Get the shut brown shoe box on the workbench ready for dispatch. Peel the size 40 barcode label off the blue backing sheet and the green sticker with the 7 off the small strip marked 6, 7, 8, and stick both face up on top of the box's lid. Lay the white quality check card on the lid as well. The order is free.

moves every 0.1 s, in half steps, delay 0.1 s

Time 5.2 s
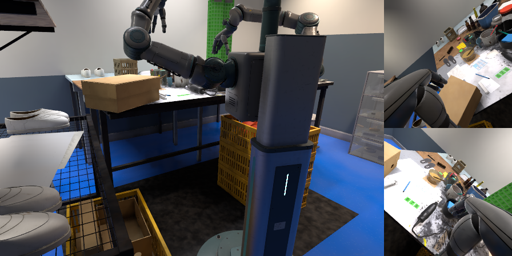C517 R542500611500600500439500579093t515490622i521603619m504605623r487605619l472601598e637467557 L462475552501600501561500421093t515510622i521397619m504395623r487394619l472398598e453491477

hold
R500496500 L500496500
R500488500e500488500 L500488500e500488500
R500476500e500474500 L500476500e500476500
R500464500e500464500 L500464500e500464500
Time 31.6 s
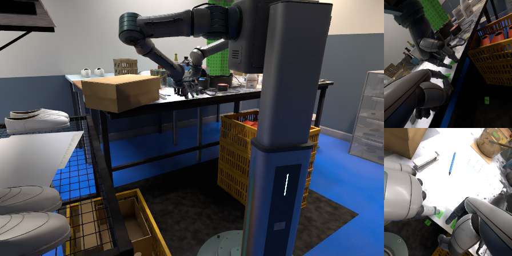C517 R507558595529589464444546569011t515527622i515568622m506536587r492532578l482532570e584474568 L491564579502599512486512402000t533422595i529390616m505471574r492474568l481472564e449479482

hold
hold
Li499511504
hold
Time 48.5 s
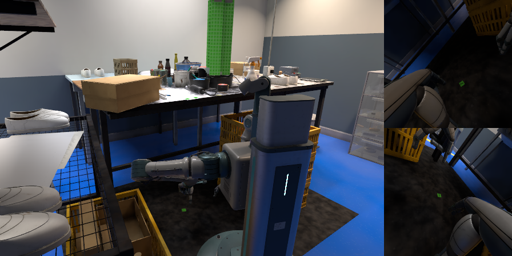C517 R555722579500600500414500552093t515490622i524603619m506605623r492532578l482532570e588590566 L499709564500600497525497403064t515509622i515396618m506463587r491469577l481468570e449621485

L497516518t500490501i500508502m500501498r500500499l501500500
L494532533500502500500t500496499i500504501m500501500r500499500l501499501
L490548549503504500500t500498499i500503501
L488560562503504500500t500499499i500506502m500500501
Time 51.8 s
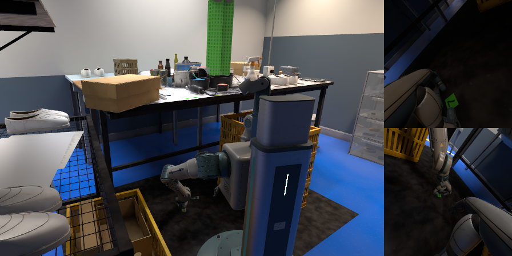C517 R555722579500600500414500552093t515490622i524603619m506605623r492532578l482532570e588590566 L492762604500600500519500402021t516479605i517424605m506464587r492469578l482468571e476650525

L500510500
L500512500
L500512500
L500510500
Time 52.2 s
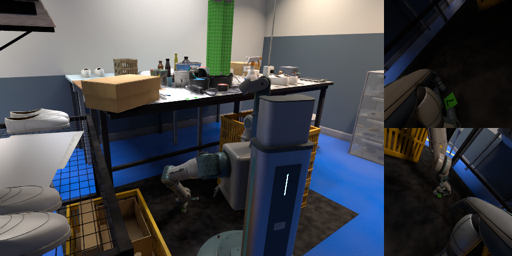C517 R555722579500600500414500552093t515490622i524603619m506605623r492532578l482532570e588590566 L492764604500600500519500402021t516479605i517424605m506464587r492469578l482468571e478651525

L500500500
hold
hold
hold
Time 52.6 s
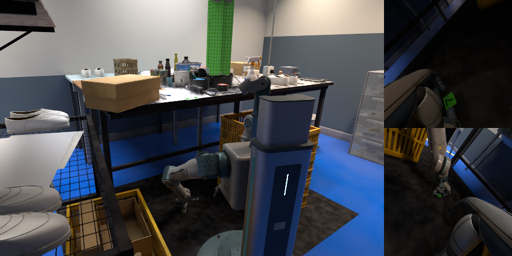C517 R555722579500600500414500552093t515490622i524603619m506605623r492532578l482532570e588590566 L492764605500600500519500402020t516479605i517425605m506464587r492469578l482468571e478651525

hold
hold
Li499500501
hold
L500502500
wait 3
L501504498
hold
hold
Lt501496499i500505500
L501502498i501505500
Lt501496499
Lt501497500i501505500
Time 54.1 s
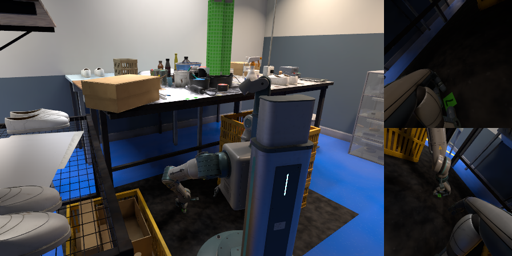C517 R555722579500600500414500552093t515490622i524603619m506605623r492532578l482532570e588590566 L492764605500600500519500402015t517476604i517428605m506464587r492469578l482468571e478651525

Lt500497500i500505500
Lt500497500i500505500
Lt500497500i500505500
Lt501497499i501505499
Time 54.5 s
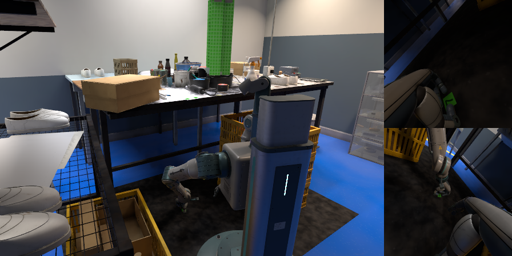C517 R555722579500600500414500552093t515490622i524603619m506605623r492532578l482532570e588590566 L492764605500600500519500402010t517473604i517433605m506464587r492469578l482468571e478651525

Li501505499
Lt500497500i501505499
Lt500497500i501505499
Li500505499
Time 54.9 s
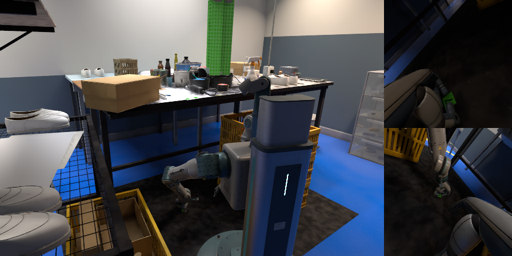C517 R555722579500600500414500552093t515490622i524603619m506605623r492532578l482532570e588590566 L492764604500600500519500402004t518470604i519438604m506464587r492469578l482468571e478651525

Lt500497500i501504499
Lt500497500i501504499
Lt500496500i501504499
Lt500496500i500504499
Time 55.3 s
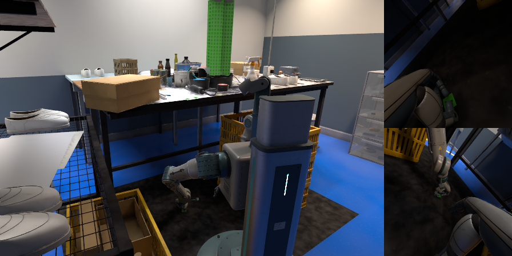C517 R555722579500600500414500552093t515490622i524603619m506605623r492532578l482532570e588590566 L492764604500600500519500402000t518466604i520443603m506464587r492469578l482468571e478651525

Lt500496500i500503499
L500502500t500496500
Lt500496500i500501500
L500504500t500496500
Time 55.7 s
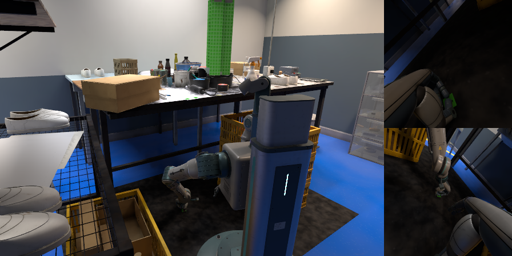C517 R555722579500600500414500552093t515490622i524603619m506605623r492532578l482532570e588590566 L492764604500600500519500402000t518461604i520447602m506464587r492469578l482468571e479652525

hold
Lt500497500
Lt500501499i500501499l501500500
Lt501499498i501504498m500501497r500501497l501500498
Lt501498498m500502496r500501496l502501496
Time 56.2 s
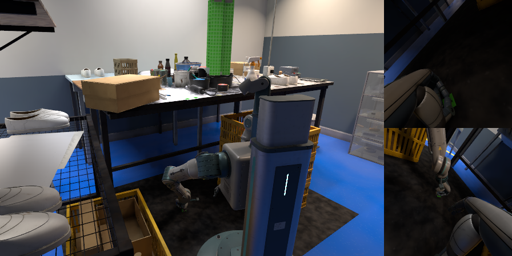C517 R555722579500600500414500552093t515490622i524603619m506605623r492532578l482532570e588590566 L492764604500600500519500402000t517459603i520447603m506464587r492469578l482468570e479652525

Lm500502496r500501496
Lt500499500i500502499m500502496r500501496l502501496
Lm500502496r500501496l501500497
Lm500501496r500501496
Lr500500496
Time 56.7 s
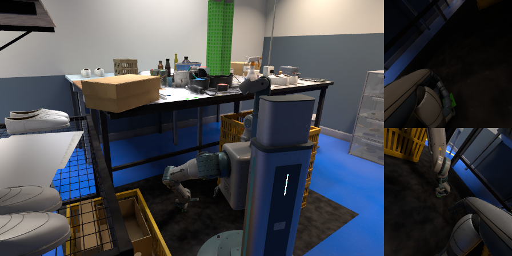C517 R555722579500600500414500552093t515490622i524603619m506605623r492532578l482532570e588590566 L492765604500600500519500402000t518459603i520448602m507467580r492470572l483469564e479652525

Li500501499m500500498
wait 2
L500500500
L500496500
L500490500
L500486500
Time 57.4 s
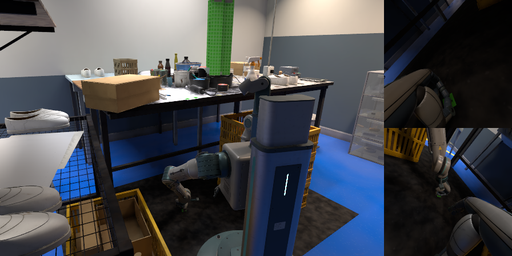C517 R555722579500600500414500552093t515490622i524603619m506605623r492532578l482532570e588590566 L492764604500600500519500402000t518460603i520448602m507467578r492470571l483469563e478651525

L500490500
L500494500
L500496500
hold
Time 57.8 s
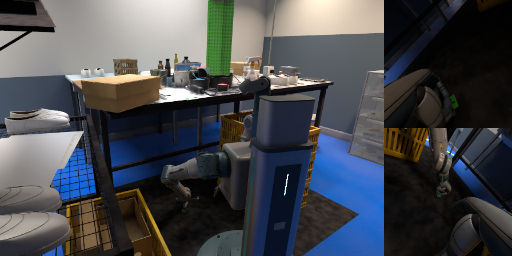C517 R555722579500600500414500552093t515490622i524603619m506605623r492532578l482532570e588590566 L492762604500600500519500402000t518460603i520448602m507467578r492470571l483469563e477650525

hold
hold
L500502500491500499500t500501500i500499500m500500501r500500499
L500502503482500497500t499508503i499490502m500499503r499500502l500500502
L499498504487500498500t498517503i497479503m500499505r499500505
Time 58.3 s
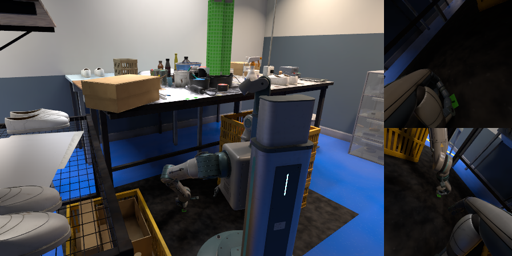C517 R555722579500600500414500552093t515490622i524603619m506605623r492532578l482532570e588590566 L492762604501600497519497402000t518460603i520448602m507467578r492470571l483469563e477649526

Lt499518503m500499506r499499507l500500502
Lt499514500i498484501m500499505r500499503l500499502
Lr500499503l500498506
Lt500503499i499496500m500498502
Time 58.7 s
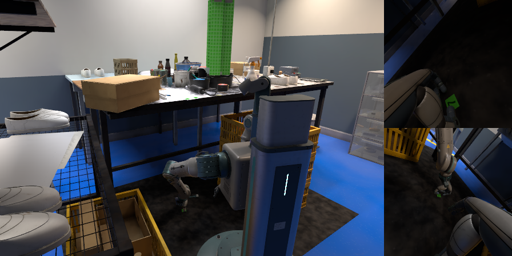C517 R555722579500600500414500552093t515490622i524603619m506605623r492532578l482532570e588590566 L492762604502600492519491402019t516479606i517425605m507465585r491469577l482469566e479646530

Li499500500
Li500501500
Lr500500499
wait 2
L500500497
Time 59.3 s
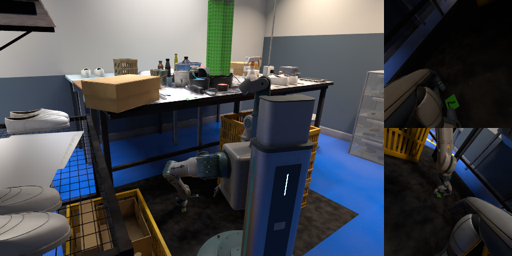C517 R555722579500600500414500552093t515490622i524603619m506605623r492532578l482532570e588590566 L492762604502600492519491402022t516480606i517424605m507464587r491469579l482467570e479646530

L500500493502502501500
L501502488502504501500
L503504490500504500500
L501502491501504498500
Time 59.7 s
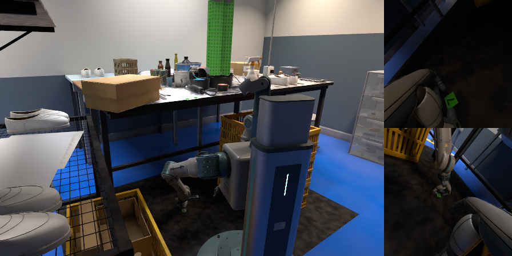C517 R555722579500600500414500552093t515490622i524603619m506605623r492532578l482532570e588590566 L492762603501600492517492402022t516480606i517424605m507464587r491469579l482467570e478647528

L500502490503504500500
L500506493
L501510498
L501512498
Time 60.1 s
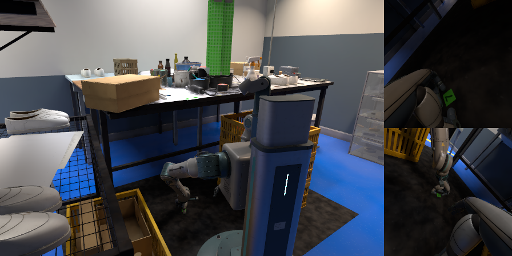C517 R555722579500600500414500552093t515490622i524603619m506605623r492532578l482532570e588590566 L492763601501600493515493401022t516480606i517424605m507464587r491469579l482467570e477648527

L500500500
hold
hold
hold
hold
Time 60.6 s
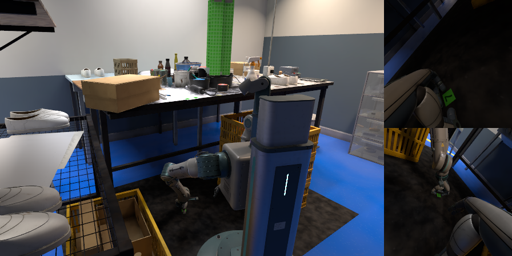C517 R555722579500600500414500552093t515490622i524603619m506605623r492532578l482532570e588590566 L492763601501600493515493401022t516480606i517424605m507464587r491469579l482467570e477648527

hold
Li499499501
L501504498
L501508498
L501510498
L500512497
hold
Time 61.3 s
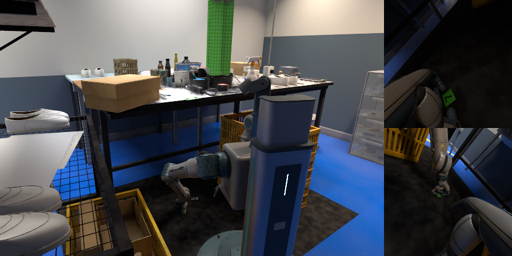C517 R555722579500600500414499552093t515490622i524603619m506605623r492532578l482532570e588590566 L492764602501600494516494401021t516480606i517425604m507464587r491469579l482467570e477648527

Li499497502
Li499496502
L501512496
Li499495503
hold
Li498494504
Li498493504
hold
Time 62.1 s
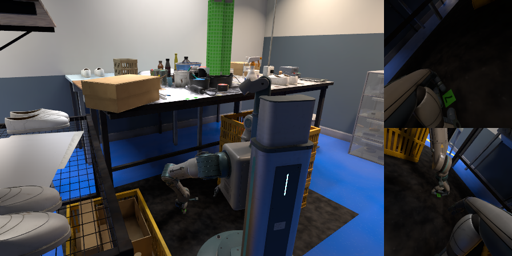C517 R555722579500600500414499552093t515490622i524603619m506605623r492532578l482532570e588590566 L492764602501600495516495401020t516480606i517427604m507464587r491469579l482467570e478649526

L501512491i498492504
L503512490i498491504
L502512487
L503512485i498491503
L503514485
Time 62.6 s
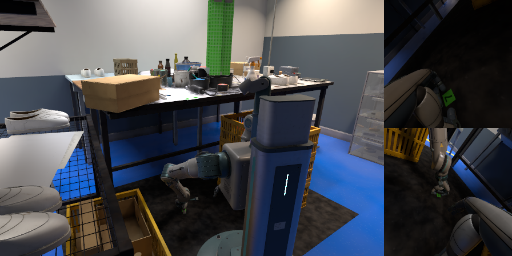C517 R555722579499600500414499552093t515490622i524603619m506605623r492532578l482532570e588590566 L492763601501600495516495401022t516480606i516424605m507464587r491469579l482467570e476649525

L500514486
L502514484i499495502
L502514484i499497502
L502514484i499499502
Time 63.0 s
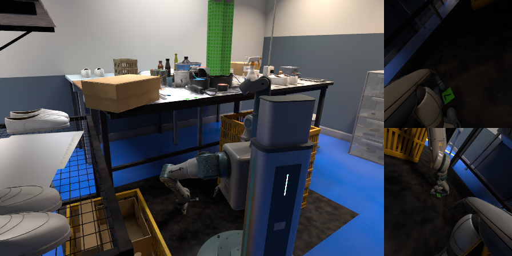C517 R555722579499600500414499552093t515490622i524603619m506605623r492532578l482532570e588590566 L492763600501600495515495401024t516480606i516419606m507464587r491469579l482467570e475649524

L502514484i500501502
L500514483i500503502
L500516483i500506501
L500516483i501508500
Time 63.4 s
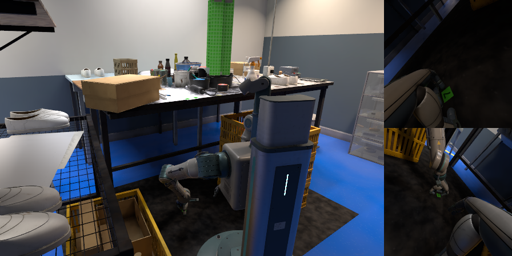C517 R555722579500600500414499552093t515490622i524603619m506605623r492532578l482532570e588590566 L493763599501600495515495401026t516480606i515415607m507464587r491469579l482467570e475649523

Li501510500
Li501512499
Li501513499
Li502513498
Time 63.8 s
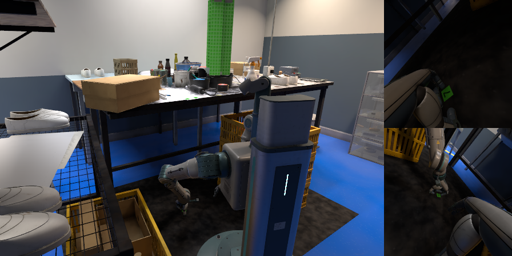C517 R555722579500600500414499552093t515490622i524603619m506605623r492532578l482532570e588590566 L493763598501600495516495401025t516480606i515417607m507464587r491469579l482467570e474649523

L501516488493500500500i501511498
L500516486490502500500i501512498
L503516482i501512498
L502514484i501508499
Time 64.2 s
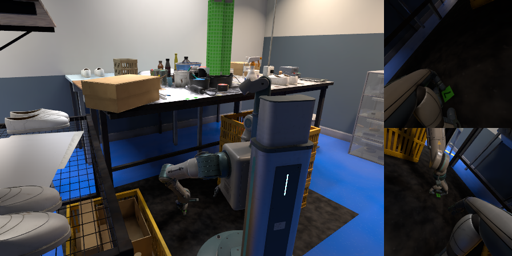C517 R555722579500600500414499552093t515490622i524603619m506605623r492532578l482532570e588590566 L492764598501600493515493401021t516480606i517425605m507464587r491469579l482467570e475648524

L503512485i500504500
L502512487i500501501
L502512487i499499502
L502514487i499498502
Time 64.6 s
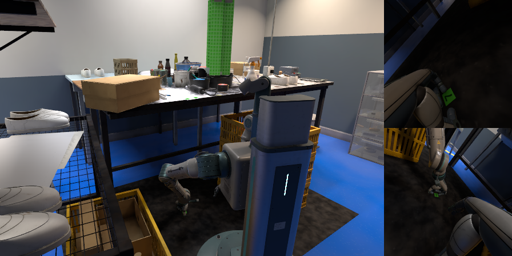C517 R555722579500600500414499552093t515490622i524603619m506605623r492532578l482532570e588590566 L493764596501600492515492401019t516480606i517430603m507464587r491469579l482467570e474648524

Li499498503
Li499497503
L501514488i499496503
Li499495503
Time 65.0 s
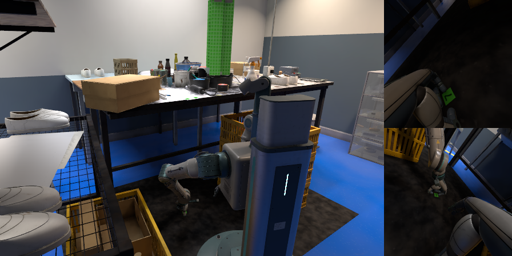C517 R555722579499600500414499552093t515490622i524603619m506605623r492532578l482532570e588590566 L493764596501600492515492401019t516480606i517429604m507464587r491469579l482467570e474648524

Li499494503
L504512488497496500500i498494504
L508508486497492500500i498493504
L506508487496494499500i498493504
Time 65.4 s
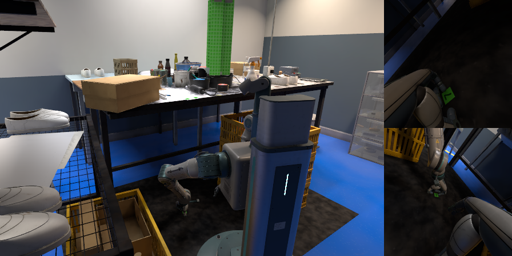C517 R555722579500600500414499552093t515490622i524603619m506605623r492532578l482532570e588590566 L493764595501600493517493402021t516480606i517426605m507464587r491469579l482467570e474648523

L504508491
L503508492497500500500i499495502
L502508494
hold
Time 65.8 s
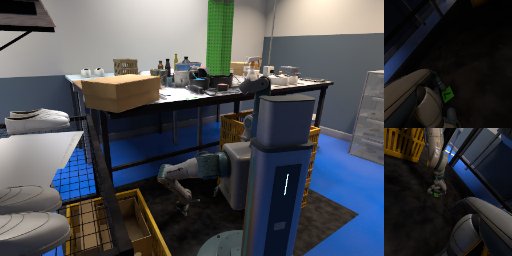C517 R555722579500600500414499552093t515490622i524603619m506605623r492532578l482532570e588590566 L494763594501600492519492402023t516480606i516422606m507464587r491469579l482467570e473648522

L501506496i499497501
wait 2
Lt501498499i500498500
L502506501498500499500t501497499i501502500
L501506508t501496498i501503499
L501504508500500500500t501496499i501505500
L501504506t500495499i500505500
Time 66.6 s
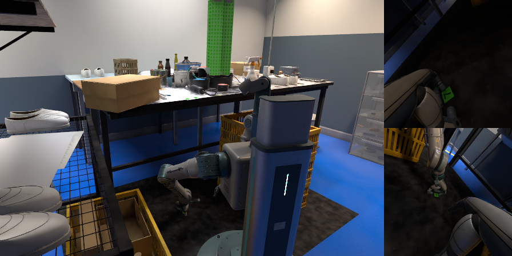C517 R555722579500600500414500552093t515490622i524603619m506605623r492532578l482532570e588590566 L494763595502600492519492402019t517478604i517425605m507464587r491469579l482467570e473648523

L501504506503500500500t500496500i500504500
L499504504i500505500
Li500504500
L500502500i500503499r500500498l500501500
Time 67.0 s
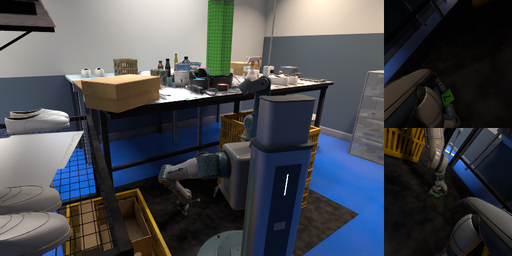C517 R555722579500600500414500552093t515490622i524603619m506605623r492532578l482532570e588590566 L494764597502600494519494402012t517473604i517430605m507464587r491469579l482467570e474649523

Lt501493497i502509496m500502496r500501496l501501497
Lt501486494i503516492l501501496
Lt502485494i503515493m500502496r500501496l502501496
Lt500505502i499494504m499499503r500499502l500499502
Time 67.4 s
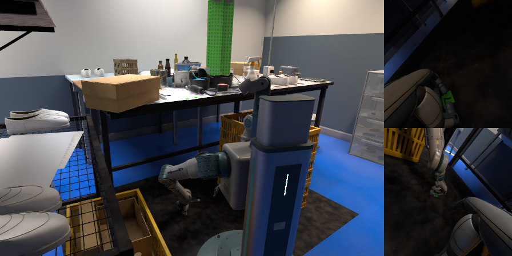C517 R555722579500600500414500552093t515490622i524603619m506605623r492532578l482532570e588590566 L494764596502600493519493402000t518464600i520442600m507465583r491469576l483469567e474649523

L500500500m500499503l499499502
Lm500499503l499499504
Li499495502m500499502
Li499497501l500500502
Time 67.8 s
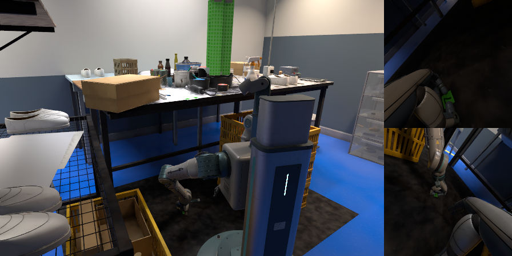C517 R555722579500600500414500552093t515490622i524603619m506605623r492532578l482532570e588590566 L494764596502600494519493402006t518471603i518435604m507465586r491468578l482468569e474649523

L500504500i499497501
Li499497501
hold
L498504499i499496502
hold
hold
L498506499i499495503
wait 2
L500504497i498494503
Li498493504
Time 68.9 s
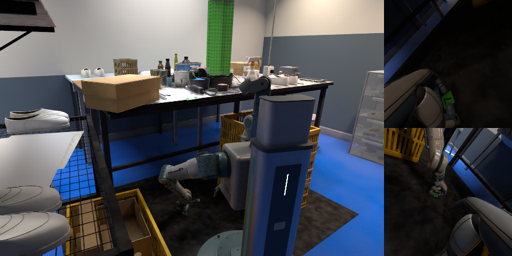C517 R555722579500600500414499552093t515490622i524603619m506605623r492532578l482532570e588590566 L494764597502600494519494402008t518472603i518435604m506464587r491468579l482468570e474649523

hold
hold
L498498499i498493503
L498492499497500500500t499506501i497487503
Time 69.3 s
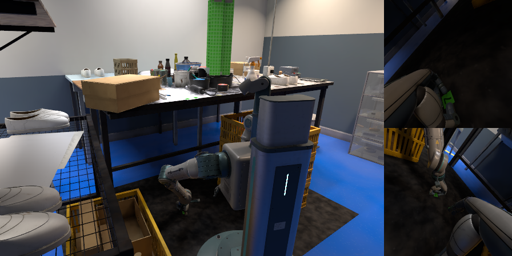C517 R555722579500600500414500552093t515490622i524603619m506605623r492532578l482532570e588590566 L494764596502600494519494402008t518472603i518434605m506464587r491468579l482468570e474649523

L499490502490502500500t499509502i497483501
L500490503484504498500t499508502i498488499
Li500498498
L499498502496500499500i501505498
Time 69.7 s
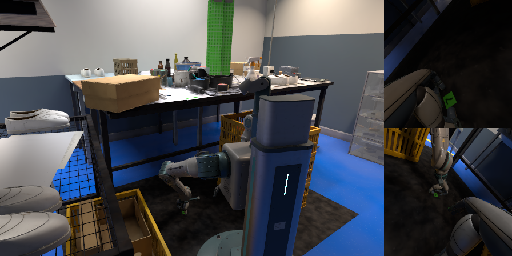C517 R555722579500600500414500552093t515490622i524603619m506605623r492532578l482532570e588590566 L494762597502599487517487402025t517480606i515417606m506464587r491468579l482468570e475645527

L500500500i501507499
hold
hold
hold
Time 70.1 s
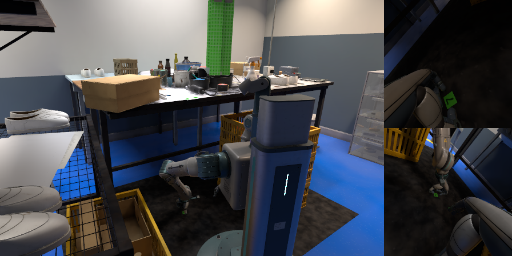C517 R555722579500600500414500552093t515490622i524603619m506605623r492532578l482532570e588590566 L494762597502599486518486403022t517481606i516424605m506464587r491468579l482468570e475644527

hold
L498502496500502500500
L499506492500506500500
L497508490500506500500
L497508493500504500500
L500510497
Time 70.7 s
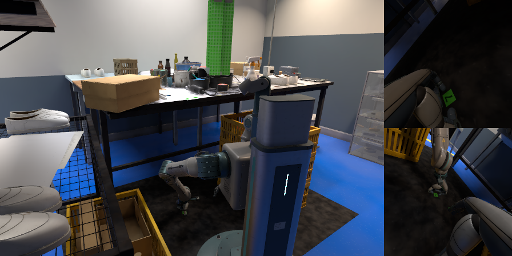C517 R555722579500600500414500552093t515490622i524603619m506605623r492532578l482532570e588590566 L493763595502599486515486402022t517481606i516424605m506464587r491468579l482468570e474645527

L500500500
hold
hold
hold
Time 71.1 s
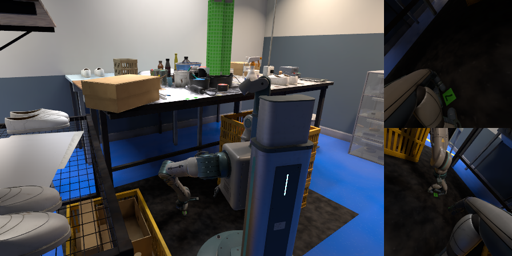C517 R555722579500600500414500552093t515490622i524603619m506605623r492532578l482532570e588590566 L493763595502599486514486402022t517481606i516424605m506464587r491468579l482468570e474645526

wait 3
L501506498
L501512498
L501516498i500499500
L502518497
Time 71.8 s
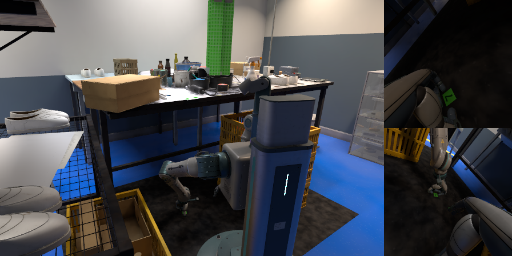C517 R555722579500600500414499552093t515490622i524603619m506605623r492532578l482532570e588590566 L493763596502599487514487402021t517481606i517427603m506464587r491468579l482468570e475646527

L502518494i499496502
L503518492
L504520491i499493504
L504520491i498492505
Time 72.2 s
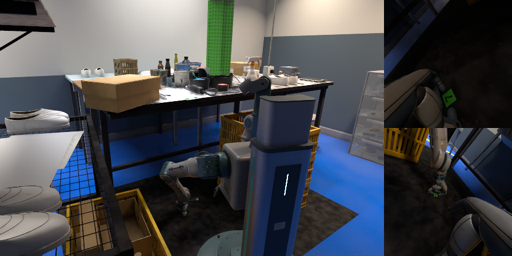C517 R555722579499600500414499552093t515490622i524603619m506605623r492532578l482532570e588590566 L493764596502599488514488402020t517481606i518428601m506464587r491468579l482468570e476646526

L504522491i498491506
Li498489507
Li498487507
L505522486i497486508
L505524486i497484508
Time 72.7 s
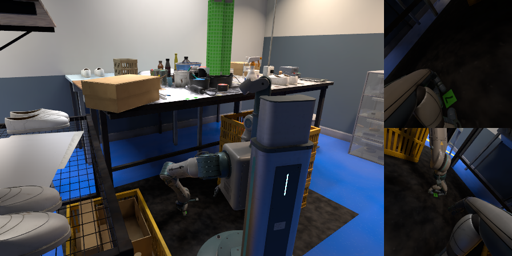C517 R555722579499600500414499552093t515490622i524603619m506605623r492532578l482532570e588590566 L493764597502599488514488402019t517481606i518430602m506464587r491468579l482468570e476647526

Li497483508
Li497482508
Li497481507
Li497480507
L506524485i497479507
L504522483
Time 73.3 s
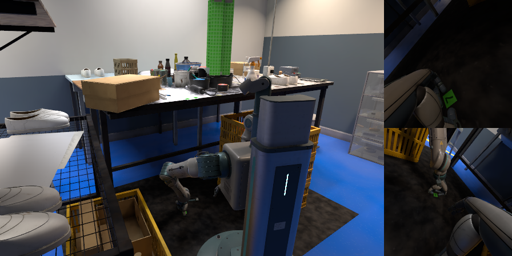C517 R555722579499600500414499552093t515490622i524603619m506605623r492532578l482532570e588590566 L493764597502599489514489402019t517481606i518430603m506464587r491468579l482468570e475647526

L506522482i497479506
Li497479505
L504524483i497479505
L504522483
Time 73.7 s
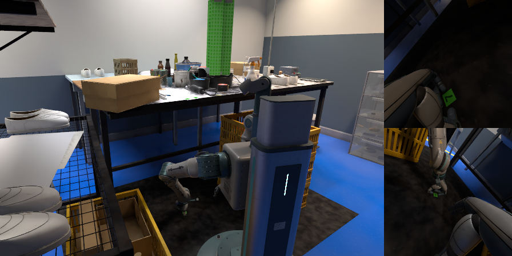C517 R555722579499600500414499552093t515490622i524603619m506605623r492532578l482532570e588590566 L493764596502599489514489402021t517481606i517427604m506464587r491468579l482468570e475647525

L506522482
L504522483
L503522482
L503524482i498484504
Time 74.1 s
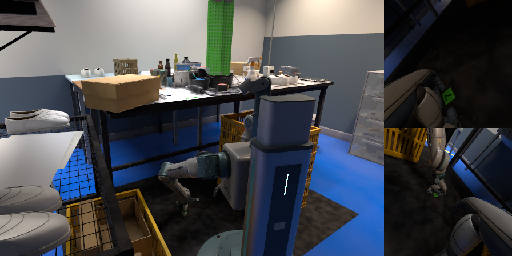C517 R555722579499600500414499552093t515490622i524603619m506605623r492532578l482532570e588590566 L493763595502599489514489402023t517481606i516423604m506464587r491468579l482468570e474646524

L503524482
L503522482i498487504
L503522482
L503524482i498490505
